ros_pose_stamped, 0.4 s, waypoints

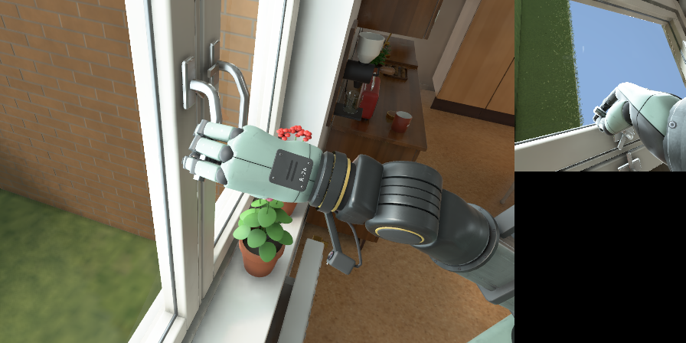R 390 597 1445, 88 36 -31, -13 81 58, 0, tips 15 51 120, 22 55 125, 4 44 123, -12 49 119. Camera 78 705 1692, 67 -41 -62, -45 -89 10
pose: {position: {x: 0.3897, y: 0.5970, z: 1.4448}, orientation: {x: 0.107, y: 0.802, z: 0.293, w: 0.510}}
gripper: {position: 0.0000}
thumb: {thumb_x: 0.0154, thumb_y: 0.0506, thumb_z: 0.1205}
index: {index_x: 0.0219, index_y: 0.0550, index_z: 0.1255}
middle: {middle_x: 0.0039, middle_y: 0.0440, middle_z: 0.1231}
ring: {ring_x: -0.0118, ring_y: 0.0495, ring_z: 0.1194}

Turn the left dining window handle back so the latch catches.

pose: {position: {x: 0.4043, y: 0.5770, z: 1.4348}, orientation: {x: 0.010, y: 0.767, z: 0.211, w: 0.606}}
thumb: {thumb_x: 0.0200, thumb_y: 0.0766, thumb_z: 0.1044}
index: {index_x: 0.0191, index_y: 0.0320, index_z: 0.1142}
middle: {middle_x: 0.0060, middle_y: 0.0330, middle_z: 0.1161}
ring: {ring_x: -0.0117, ring_y: 0.0490, ring_z: 0.1191}
